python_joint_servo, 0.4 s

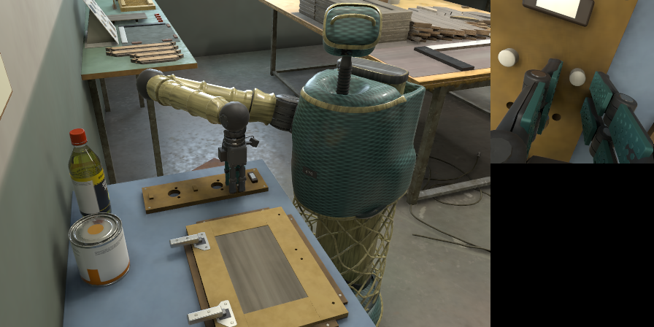R joints 108 44 94 133 111 94 -63, 484 -83 37, 1 -1 -100, 46 89 0, 32. Torso joints 515. Base. Camera 1223 708 778, -60 -60 -53, -71 71 0
arm.servo_j([1.894, 0.775, 1.643, 2.321, 1.937, 1.635, -1.100])
arm.gripper.move(0.032)
torso.move(0.515)
base.move(0.000, 0.000, 0.000)

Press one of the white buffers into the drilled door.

arm.servo_j([1.893, 0.777, 1.643, 2.322, 1.937, 1.635, -1.101])
arm.gripper.move(0.000)
